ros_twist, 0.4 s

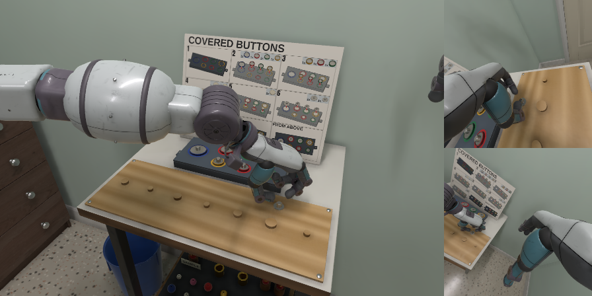R 663 -413 326, 0 0 -100, 100 0 0, 119, tips 21 -14 152, 30 130 154, 6 130 155. L 790 -210 21, 4 -6 -100, -54 84 -7, 10, tips 24 -37 133, 26 -79 135, 8 -54 93. Camera 283 -259 486, 78 28 -55, 33 -94 -1

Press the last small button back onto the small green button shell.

right_twist: {linear: {x: 0.000, y: 0.000, z: 0.000}, angular: {x: 0.00, y: 0.00, z: 0.00}}
right_gripper: {position: 0.119}
right_thumb: {thumb_x: 0.000, thumb_y: 0.000, thumb_z: 0.000}
right_index: {index_x: 0.000, index_y: 0.000, index_z: 0.000}
right_middle: {middle_x: 0.000, middle_y: 0.000, middle_z: 0.000}
left_twist: {linear: {x: 0.000, y: 0.000, z: -0.025}, angular: {x: 0.00, y: 0.00, z: 0.00}}
left_gripper: {position: 0.003}
left_thumb: {thumb_x: 0.000, thumb_y: -0.010, thumb_z: 0.000}
left_index: {index_x: 0.000, index_y: 0.009, index_z: 0.000}
left_middle: {middle_x: 0.000, middle_y: 0.000, middle_z: 0.000}
